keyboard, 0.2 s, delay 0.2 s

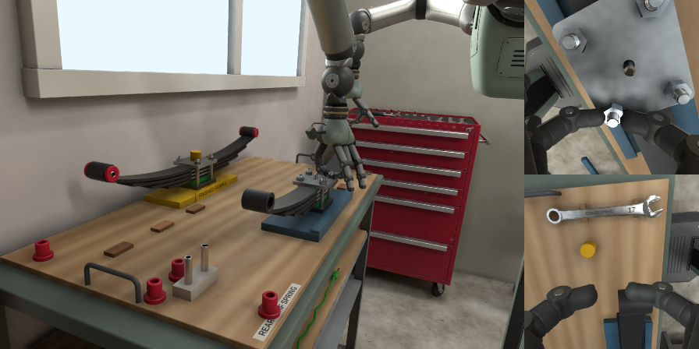R 281 155 1265, 1 100 0, 91 0 -42, 23, tips 0 -21 128, 23 98 133, 0 20 131, -23 102 129. L 183 245 916, 2 100 -4, -60 4 80, 12, tips 0 17 129, 23 -81 144, 0 -13 131, -23 -78 145. Base. Camera 343, 1 26 97, 100 -5 0

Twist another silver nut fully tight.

L> x12
